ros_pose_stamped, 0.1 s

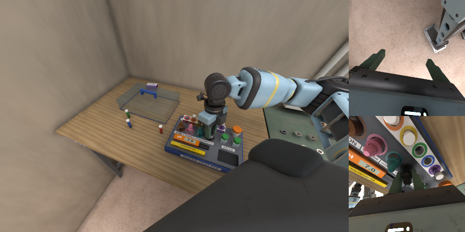R 382 -312 869, -17 -2 -98, 17 -99 0, 26. L 1 290 350, 33 -2 -94, -63 -75 -21, 110. Base. Camera 200 -39 1269, 62 -33 -71, -48 -88 0
right_pose: {position: {x: 0.3824, y: -0.3122, z: 0.8688}, orientation: {x: 0.993, y: 0.085, z: -0.086, w: 0.005}}
right_gripper: {position: 0.0258}
left_pose: {position: {x: 0.0007, y: 0.2896, z: 0.3498}, orientation: {x: -0.921, y: 0.350, z: -0.162, w: 0.050}}
left_gripper: {position: 0.1100}
base: {forward: 0.0000, left: 0.0000, turn_left: 0.000}

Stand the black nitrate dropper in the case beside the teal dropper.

right_pose: {position: {x: 0.3823, y: -0.3123, z: 0.8588}, orientation: {x: 0.993, y: 0.085, z: -0.086, w: 0.005}}
right_gripper: {position: 0.0224}
left_pose: {position: {x: 0.0007, y: 0.2897, z: 0.3498}, orientation: {x: -0.921, y: 0.350, z: -0.162, w: 0.050}}
base: {forward: 0.0002, left: -0.0001, turn_left: 0.000}
